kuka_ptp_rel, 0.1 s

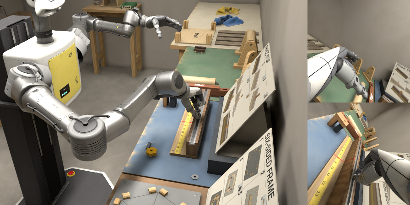R joints 71 47 -61 110 66 -52 -7, 686 -19 92, 42 1 -91, 16 98 9, 0, tips 17 39 134, 18 58 135, 7 49 68, -11 47 60. L joints -56 74 52 139 29 -22 126, 461 480 264, 72 -59 -38, -68 -70 -22, 104, tips 9 10 133, 25 -112 135, 6 -113 135, -11 -113 131. Torso joints 580. Base. Camera 808 -1088 750, -24 84 -49, 97 26 -2

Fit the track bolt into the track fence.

R: PTP_REL {A1 0.74, A2 -1.39, A3 -0.47, A4 -0.73, A5 -0.65, A6 -0.85, A7 0.70}
R: GRIP(0.5)
R: SET_thumb({thumb_x 0.0, thumb_y 1.0, thumb_z 0.2})
L: PTP_REL {A1 0.00, A2 0.01, A3 0.03, A4 0.04, A5 0.00, A6 -0.05, A7 0.02}
